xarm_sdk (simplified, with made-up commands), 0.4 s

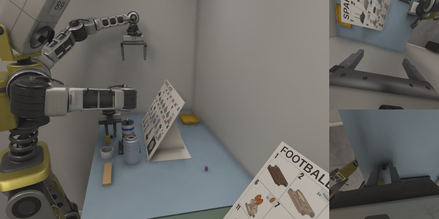R 341 132 879, 0 0 -100, 98 -22 0, 27. L 547 282 1241, 0 0 -100, -96 27 0, 110. Base. Camera 87 -863 1397, 47 81 -35, 87 -50 1
right.set_servo_cartesian([341.0, 132.2, 878.6, -180.0, 0.0, 77.5])
right.set_gripper_position(205)
left.set_servo_cartesian([546.8, 281.6, 1240.9, 179.8, -0.3, -105.8])
left.set_gripper_position(850)
base.move(0.0, 0.0, 0.0)

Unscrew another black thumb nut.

right.set_servo_cartesian([342.0, 128.7, 934.3, -180.0, -0.1, 50.5])
left.set_servo_cartesian([546.8, 281.5, 1240.9, 179.8, -0.2, -105.8])
